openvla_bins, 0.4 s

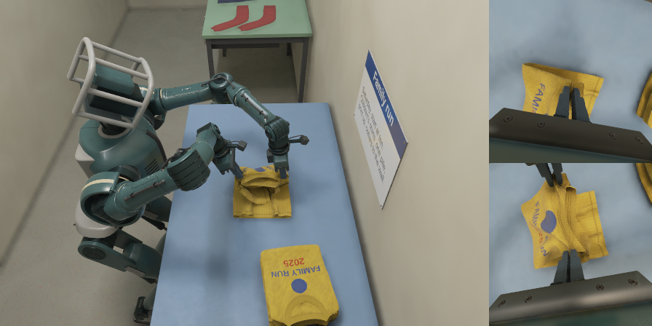R -18 39 1353, 46 62 63, -1 72 -70, 3. L 136 38 1348, 16 68 71, -1 72 -69, 7. Base. Camera 1906, -3 -69 -72

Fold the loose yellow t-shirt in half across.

128 133 130 128 128 128 9 128 133 130 128 128 128 17 128 128 128
